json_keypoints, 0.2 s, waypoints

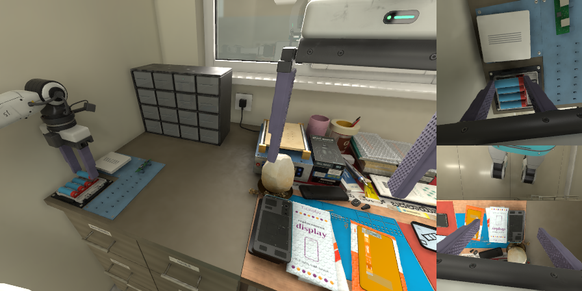R 372 -2 287, 0 0 -100, 0 100 0, 128. L 349 635 44, -1 4 -100, 14 -99 -4, 64. Base. Camera 149 41 429, 75 39 -53, 46 -89 0
{"right": {"points": [372.4, -2.1, 406.6, 372.3, -76.1, 286.6, 372.3, 71.9, 286.6]}, "left": {"points": [350.0, 630.2, 163.9, 354.8, 593.4, 42.2, 342.9, 676.6, 45.7]}, "base": [0.0, 0.0, 0.000]}

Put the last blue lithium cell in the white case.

{"left": {"points": [349.5, 630.3, 152.9, 354.4, 596.4, 31.4, 343.3, 673.6, 34.5]}, "base": [-0.1, 0.0, 0.000]}
